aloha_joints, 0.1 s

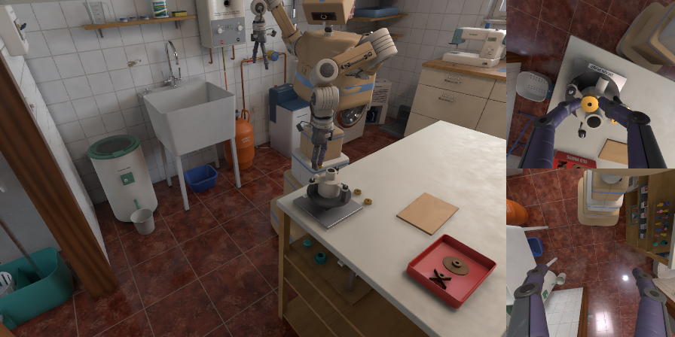R joints 147 0 -109 82 -84 58 75, 337 -83 387, 0 0 -100, 0 100 0, 126, tips 0 -74 146, 0 74 147. L joints -47 130 27 76 -68 32 144, 397 532 176, -1 -1 -100, -81 -59 1, 20, tips 0 17 146, 0 -20 146. Torso joints 517. Base. Camera 898 1207 702, -30 -78 -55, -92 39 -5
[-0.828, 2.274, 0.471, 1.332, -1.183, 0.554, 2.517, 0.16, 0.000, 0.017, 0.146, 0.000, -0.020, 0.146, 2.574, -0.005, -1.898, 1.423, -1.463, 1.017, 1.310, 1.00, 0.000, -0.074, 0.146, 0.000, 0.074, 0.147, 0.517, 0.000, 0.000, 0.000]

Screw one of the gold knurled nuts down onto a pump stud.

[-0.969, 2.360, 0.493, 1.086, -1.171, 0.649, 2.657, 0.04, 0.000, 0.005, 0.140, 0.000, -0.002, 0.139, 2.574, -0.005, -1.897, 1.424, -1.464, 1.018, 1.312, 1.00, 0.000, -0.074, 0.146, 0.000, 0.074, 0.147, 0.517, 0.000, 0.000, 0.000]
